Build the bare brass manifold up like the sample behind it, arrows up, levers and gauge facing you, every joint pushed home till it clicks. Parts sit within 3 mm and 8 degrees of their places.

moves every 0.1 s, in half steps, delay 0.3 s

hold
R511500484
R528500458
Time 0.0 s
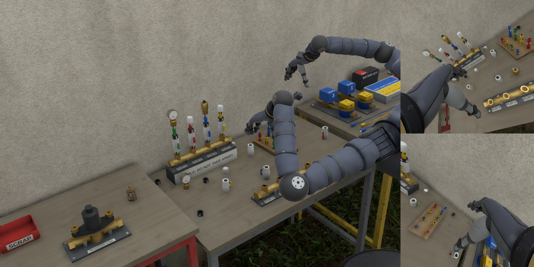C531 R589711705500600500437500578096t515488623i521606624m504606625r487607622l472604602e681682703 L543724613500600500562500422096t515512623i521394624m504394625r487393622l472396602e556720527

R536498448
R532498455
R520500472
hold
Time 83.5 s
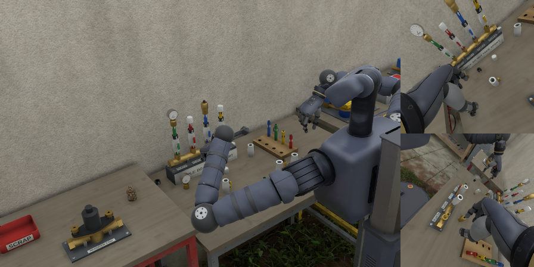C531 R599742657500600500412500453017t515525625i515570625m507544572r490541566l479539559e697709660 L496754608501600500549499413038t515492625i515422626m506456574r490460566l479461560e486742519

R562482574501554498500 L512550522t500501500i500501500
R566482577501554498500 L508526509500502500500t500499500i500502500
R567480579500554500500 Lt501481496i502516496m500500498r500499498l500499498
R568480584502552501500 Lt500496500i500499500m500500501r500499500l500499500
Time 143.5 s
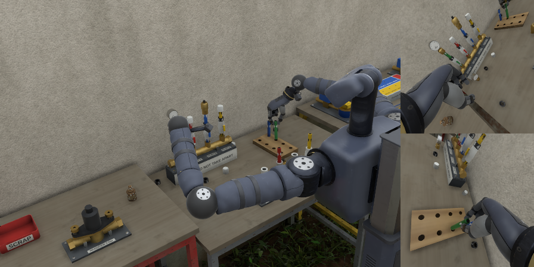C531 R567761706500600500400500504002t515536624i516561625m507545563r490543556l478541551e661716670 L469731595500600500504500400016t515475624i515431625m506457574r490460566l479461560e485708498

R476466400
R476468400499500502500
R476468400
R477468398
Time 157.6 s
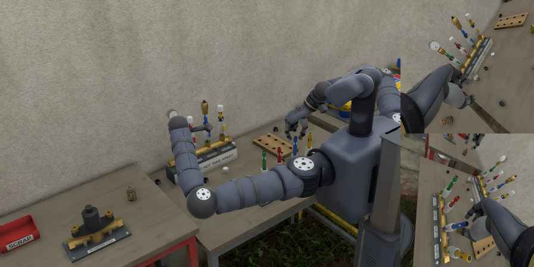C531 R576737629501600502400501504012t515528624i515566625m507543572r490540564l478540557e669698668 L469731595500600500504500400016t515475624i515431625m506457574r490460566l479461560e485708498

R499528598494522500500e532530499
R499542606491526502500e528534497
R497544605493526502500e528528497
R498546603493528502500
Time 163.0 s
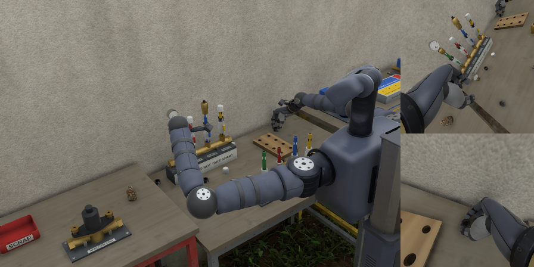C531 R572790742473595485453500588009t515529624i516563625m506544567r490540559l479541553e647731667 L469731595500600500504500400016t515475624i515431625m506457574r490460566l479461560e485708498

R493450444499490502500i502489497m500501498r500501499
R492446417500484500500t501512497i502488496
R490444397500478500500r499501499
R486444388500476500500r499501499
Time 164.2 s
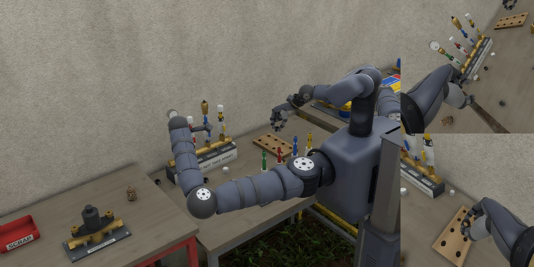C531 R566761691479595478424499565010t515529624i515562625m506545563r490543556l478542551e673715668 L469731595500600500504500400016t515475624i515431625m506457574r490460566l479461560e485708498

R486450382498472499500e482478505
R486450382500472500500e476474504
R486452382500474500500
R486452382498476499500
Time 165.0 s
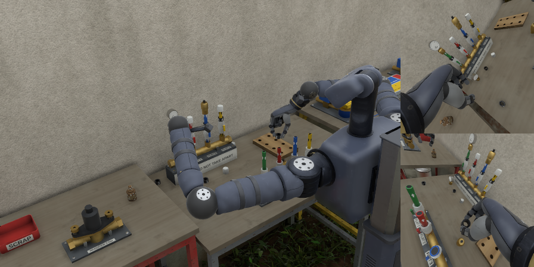C531 R560740640489595472405498531010t515529624i515562625m506545563r490543556l478542551e664705669 L469731595500600500504500400016t515475624i515431625m506457574r490460566l479461560e485708498

R497490474498496499500
R499498496
hold
hold
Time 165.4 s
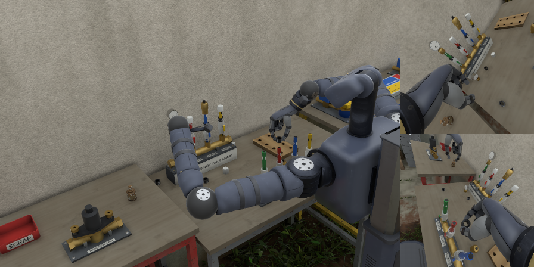C531 R559734623492595471402498521010t515529624i515562625m506545563r490543556l478542551e657702669 L469731595500600500504500400016t515475624i515431625m506457574r490460566l479461560e485708498

R498502487
R497506472e486490498
R497508468
R499506475
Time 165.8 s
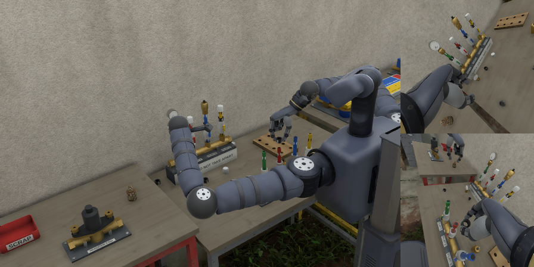C531 R559734623492595470402498521010t515529624i515562625m506545563r490543556l478542551e657702669 L469731595500600500504500400016t515475624i515431625m506457574r490460566l479461560e485708498

R499510487498500499500
R501514496
R500518500
R500518500
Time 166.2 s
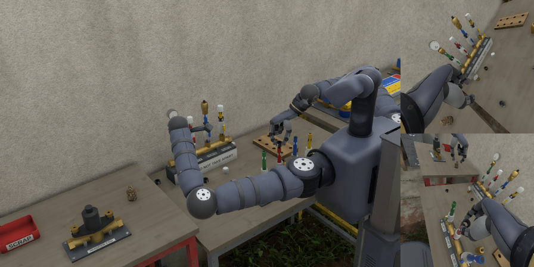C531 R558735617492595470402498521010t515529624i515562625m506545563r490543556l478542551e654701669 L469731595500600500504500400016t515475624i515431625m506457574r490460566l479461560e485708498

R500518500
R500514500
hold
hold
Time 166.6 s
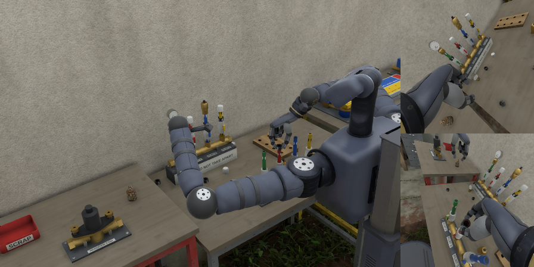C531 R558739617492595470402498521010t515529624i515562625m506545563r490543556l478542551e654703670 L469731595500600500504500400016t515475624i515431625m506457574r490460566l479461560e485708498

hold
R502514501
R503528503
R503536503
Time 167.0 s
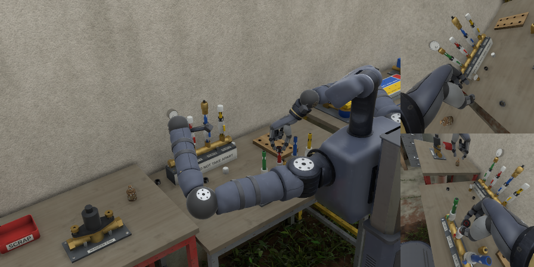C531 R558740617492595470402498521010t515529624i515562625m506545563r490543556l478542551e654704670 L469731595500600500504500400016t515475624i515431625m506457574r490460566l479461560e485708498

R503536503t502513496i502490497
R504540501
R504538501
R502528501
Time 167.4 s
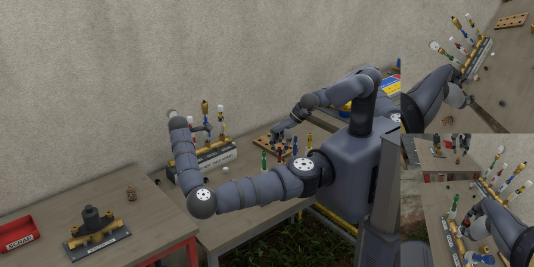C531 R558746617492595469402498521010t515529624i516562625m506545563r490543556l478542551e655708670 L469731595500600500504500400016t515475624i515431625m506457574r490460566l479461560e485708498

R502516501t501508498i501491498
R502508501t500503499i500497499
Rt500499500i500501500
R500500500t500498500i500502500
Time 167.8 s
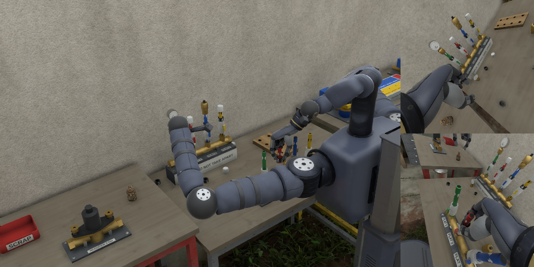C531 R559753618492595469402498521009t515530624i516563625m506545563r490543556l478542551e655712670 L469731595500600500504500400016t515475624i515431625m506457574r490460566l479461560e485708498

Rt500497500i500503500
Rt500496500i500504500
Rt500495501i500504500m500499505r500498504l500499502
Ri499503500m500500506r500499503l501498505
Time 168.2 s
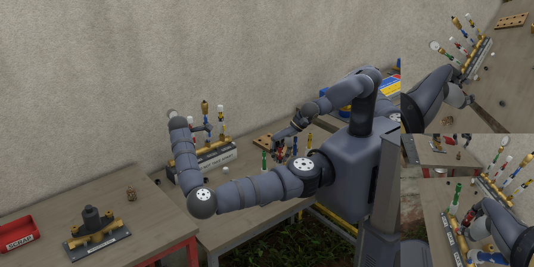C531 R559754618492595469402498521012t515528624i516566626m506545563r490543556l478542551e656712670 L469731595500600500504500400016t515475624i515431625m506457574r490460566l479461560e485708498

Ri499502500m500500506r500498507l500499504
Rt500499500m500500506r500500504l500499502
Rm500499504l501498503
Rm500499504r500500502l501499503
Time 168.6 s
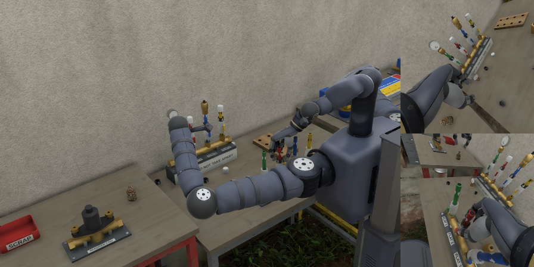C531 R559754618492595469402498521019t515523624i516570626m506544568r490542559l478540554e656712670 L469731595500600500504500400016t515475624i515431625m506457574r490460566l479461560e485708498

Rm500500502r500500502l501499503
Rm500500502r500500502
Rr500500502l500500501
R500498500l500501501 L500502500
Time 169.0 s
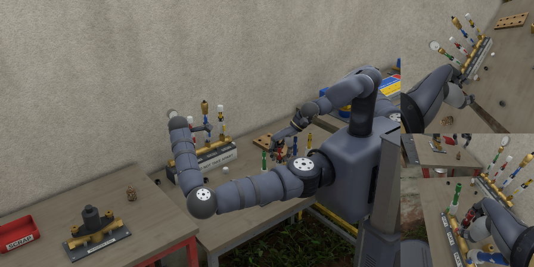C531 R559754618492595470402498521019t515523624i515571626m506543573r490541564l479539558e656712670 L469731595500600500504500400016t515475624i515431625m506457574r490460566l479461560e485708498

R500482500r500499501e500482500 L501518496501500498500
R500460500 L501540490500502494500
R500432500 L501560484501502490500
R503414503t500498500i500502500 L501576482501502488500t500503500i500497500
R523408523502502501500 L502586480501504484500
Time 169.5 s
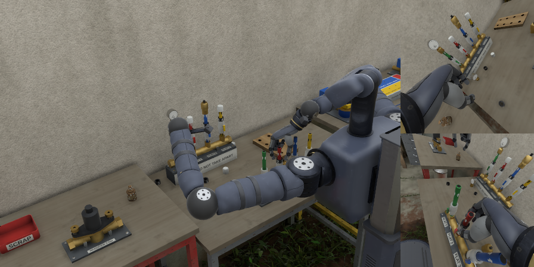C531 R559750618492595470402498521019t515523624i515571626m506543574r490541566l478539559e656709670 L469735594502600500504500400016t515475624i515431625m506457574r490460566l479461560e485708496

R545418548506504500500t500498500 L502592480501506482500
R567442571507506498500 L502592480501504482500
R580468585507508496500e602494485 L502592480499504481500
R584486592509508496500e604502478 L501594482499504481500
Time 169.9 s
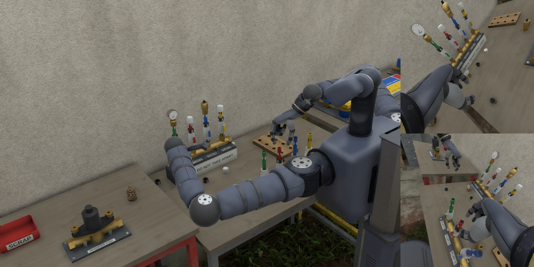C531 R563732623491596472403498523022t515521624i515573626m506543574r490540566l478539559e662700669 L469753590514599500501500400020t515478624i515428625m506456574r490460566l479461560e487711492

R584492592511508497500e601510473 L501592484501504484500
R584496592512508495500e594512468 L499580487501504488500
R584500592510510494500 L500562492500502492500
R584502592510510494500 L502534494
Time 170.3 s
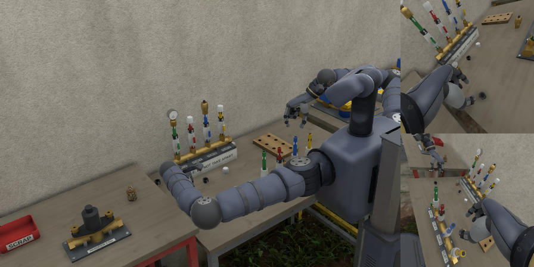C531 R581727642492597479404498529022t515521624i515573626m506543574r490540566l478539559e684700665 L470773586527596499498500400021t515478624i515428625m506456574r490460566l479461560e487713492

R586504593512510495500
R586506593512510495500
R584508592510510494500
R582508592510510494500 L499500502
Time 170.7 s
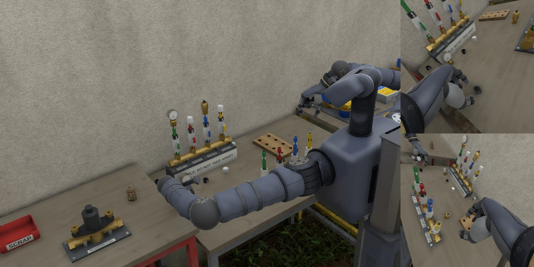C531 R599727662494599487406499535022t515521624i515573626m506543574r490540566l478539559e701704657 L470782585531595499497500400021t515478624i515428625m506456574r490460566l479461560e486715494

R584508592510508494500
R584510592510508494500 L500500500
R583512590510508494500
R569510578507506496500
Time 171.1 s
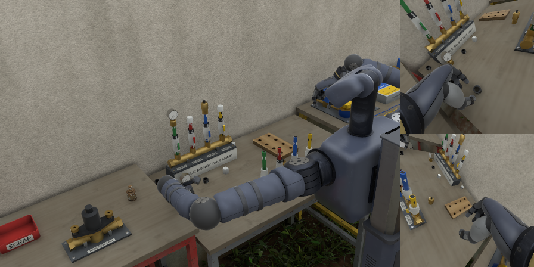C531 R618729682497600494409499542022t515521624i515573626m506543574r490540566l478539559e712707649 L470782585531595499497500400021t515478624i515428625m506456574r490460566l479461560e486715494

R554508559505504497500
R528504533503504497500
R509500511
hold
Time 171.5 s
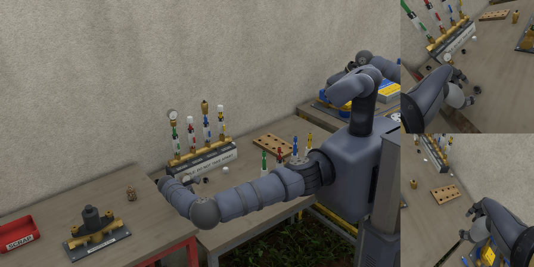C531 R633731699499600499411500545022t515521624i515573626m506543574r490540566l478539559e715709646 L470782585531595499497500400021t515478624i515428625m506456574r490460566l479461560e486715494

hold
hold
hold
hold
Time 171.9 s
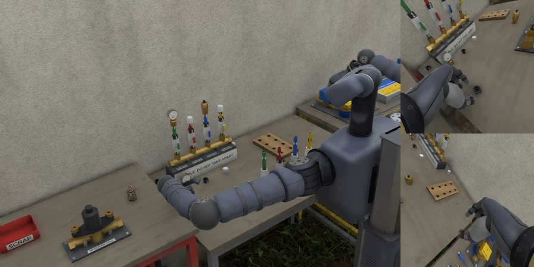C531 R634731700500600500411500547022t515521624i515573626m506543574r490540566l478539559e715709646 L470782585531595499497500400021t515478624i515428625m506456574r490460566l479461560e486715494

L501500502
hold
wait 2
L512508501
L524518503
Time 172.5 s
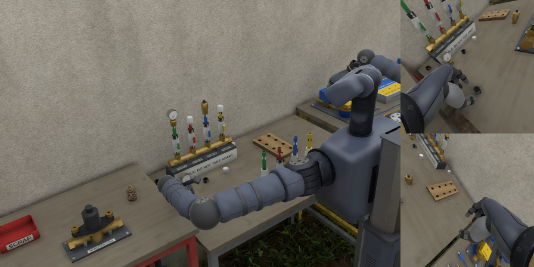C531 R634731700500600500411500546022t515521624i515573626m506543574r490540566l478539559e715709646 L470782585531595499497500400021t515478624i515428625m506456574r490460566l479461560e486715494

L524528503
L516534501t500496500i500503500
L508530500500502500500i500504500
L502522501t500496500
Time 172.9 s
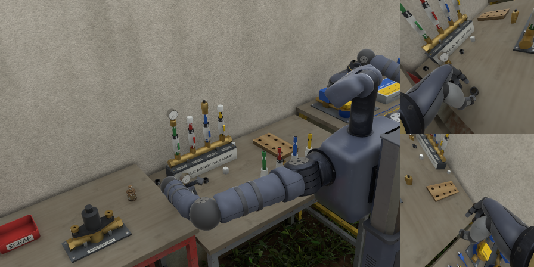C531 R634731700500600500411500546022t515521624i515573626m506543574r490540566l478539559e715709646 L474785586531595499497500400021t515478624i515428625m506456574r490460566l479461560e486715494

Lt500496500i500504500
Li500504500
L500500500t500497500i500504500
Lt500497500i500504500
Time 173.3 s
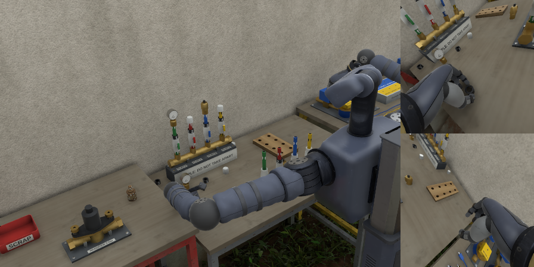C531 R634731700500600500411500546022t515521624i515573626m506543574r490540566l478539559e715709646 L475790586531595499496500400014t515474624i515432625m506456574r490460566l479461560e486716495

Lt500501500i499500500
Lt500497499i500504499l500500499
Lt500492498i501509497m500500497r500500497l501500498
Lt501488497i502512497l501500497
